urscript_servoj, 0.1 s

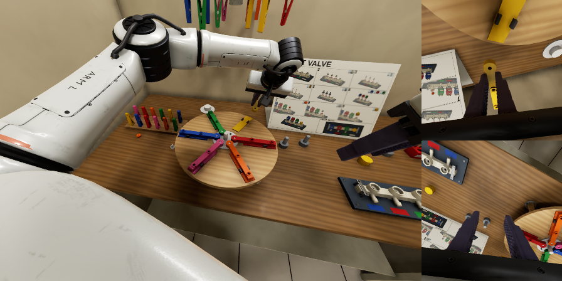R joints 135 43 -106 118 107 -77 37, 433 -138 234, 36 10 -93, -55 83 -12, 50. L joints 105 11 -106 68 -107 77 -107, 683 114 136, 54 23 -81, -27 96 9, 15. Torso joints 324. Base. Head 28 46. Camera 141 38 444, 61 33 -72, 47 -88 0
servoj([2.3562, 0.7586, -1.8486, 2.0613, 1.8760, -1.3511, 0.6456]) # right
rq_move(156) # right
servoj([1.8324, 0.1971, -1.8579, 1.1835, -1.8747, 1.3379, -1.8588]) # left
rq_move(226) # left
set_torso([0.324])
set_base([0.000, 0.000, 0.0000])
set_head([0.4895, 0.8013])

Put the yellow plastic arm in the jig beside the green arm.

servoj([1.8969, 0.2569, -1.8507, 1.3375, -1.8840, 1.3684, -1.8362]) # left
rq_move(255) # left
